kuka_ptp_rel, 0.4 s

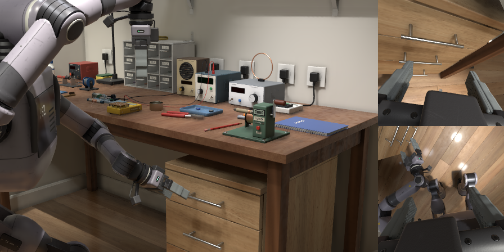R joints 142 -12 -115 50 -29 100 -124, 400 54 500, 0 0 -100, 0 -100 0, 94. L joints 40 39 -76 110 -6 -84 113, 494 216 76, 77 25 -58, 49 -82 29, 94. Torso joints 128. Camera 445 -1289 668, 6 97 -24, 100 -6 0

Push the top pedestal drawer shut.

END
